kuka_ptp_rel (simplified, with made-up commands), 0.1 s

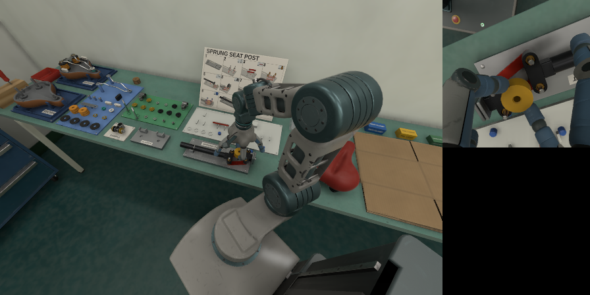R joints 97 -82 -4 134 0 50 19, 290 -232 856, 0 0 -100, 82 -57 0, 35, tips 0 -26 156, 98 0 156, 0 28 157, -98 0 156. Torso joints 499. Camera -3 115 1463, 47 -39 -79, -64 -77 0

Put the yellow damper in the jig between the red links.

PTP_REL {A1 0.03, A2 -0.09, A3 0.10, A4 0.42, A5 0.00, A6 -0.52, A7 0.07}
GRIP(19.9)
